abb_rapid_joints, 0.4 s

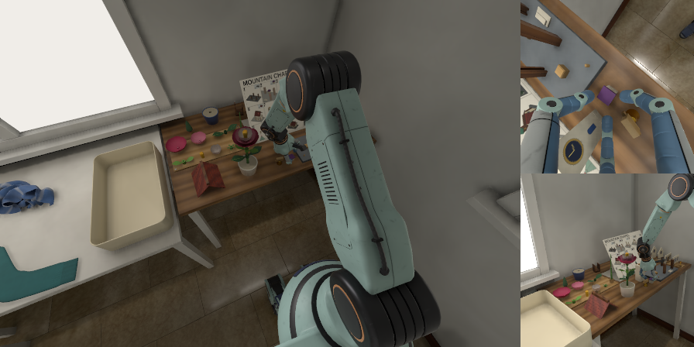R joints 2 48 94 135 -34 114, 536 -113 49, 8 -39 -92, -21 89 -40, 43, tips 0 -30 146, 25 15 147, -25 15 147. Torso joints 286. Base. Camera 38 189 763, 52 -17 -84, -31 -95 0
MoveAbsJ [1.5,47.7,94.2,135.3,-33.6,113.9], vmax, fine, tool0;
g_MoveTo 43.2;
Set_thumb [0.0,-30.0,146.4];
Set_index [25.4,14.7,146.6];
Set_middle [-25.4,14.7,146.6];
Set_torso [285.8];
Set_base [0.0,0.0,0.0];

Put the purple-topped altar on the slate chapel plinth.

MoveAbsJ [2.8,51.1,92.4,133.1,-31.8,115.2], vmax, fine, tool0;
g_MoveTo 43.4;
Set_thumb [0.0,-29.8,146.2];
Set_index [25.5,14.5,146.3];
Set_middle [-25.5,14.6,146.3];
